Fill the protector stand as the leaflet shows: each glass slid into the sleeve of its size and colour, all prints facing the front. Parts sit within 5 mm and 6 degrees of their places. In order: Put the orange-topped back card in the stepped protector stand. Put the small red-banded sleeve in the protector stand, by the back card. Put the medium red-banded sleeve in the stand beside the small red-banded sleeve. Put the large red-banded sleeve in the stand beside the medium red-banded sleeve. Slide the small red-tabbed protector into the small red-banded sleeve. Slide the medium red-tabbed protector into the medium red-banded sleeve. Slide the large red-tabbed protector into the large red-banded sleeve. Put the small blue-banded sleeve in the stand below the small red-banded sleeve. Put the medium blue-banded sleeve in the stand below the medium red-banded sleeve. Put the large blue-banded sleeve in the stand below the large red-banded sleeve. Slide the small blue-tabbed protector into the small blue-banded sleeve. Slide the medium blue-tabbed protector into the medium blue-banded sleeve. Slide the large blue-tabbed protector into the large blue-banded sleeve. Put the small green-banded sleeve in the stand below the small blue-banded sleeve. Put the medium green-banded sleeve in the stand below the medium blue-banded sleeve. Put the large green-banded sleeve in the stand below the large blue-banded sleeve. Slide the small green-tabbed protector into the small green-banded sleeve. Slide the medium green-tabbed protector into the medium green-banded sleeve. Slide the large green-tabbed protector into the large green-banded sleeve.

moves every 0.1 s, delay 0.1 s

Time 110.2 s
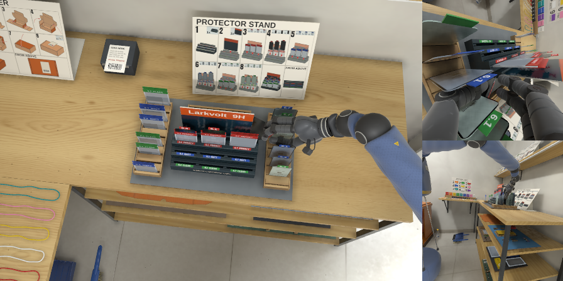C569 R547799368425566510439426530018t500479676i515520678m485519678e653729255

R490505502e494500507
R491505504e492500508
R493504505
R495504504
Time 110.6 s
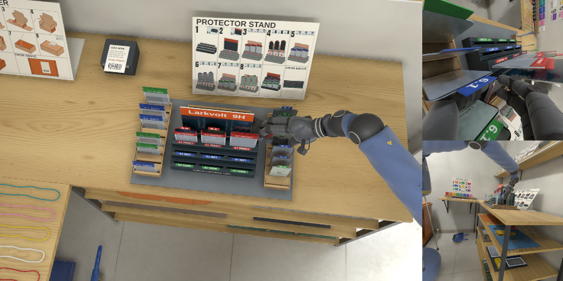C569 R543802370425566510439426530018t500479676i515520678m485519678e650729258

R497503503
hold
hold
Rt500503500i500496500m500496500
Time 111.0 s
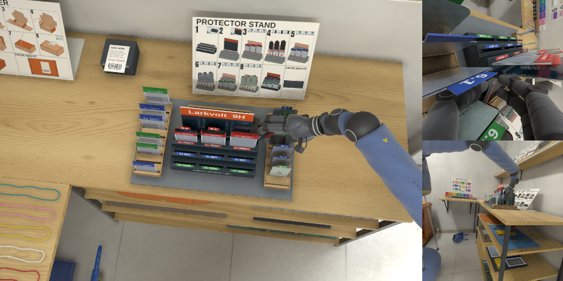C569 R542803372425566510439426530018t500479676i515520678m485519678e650730258

Rt500504500m500495500
Rt500504500i500495500m500495500
Rt500504500i500495500m500495500
Rt500504500i500495500m500495500
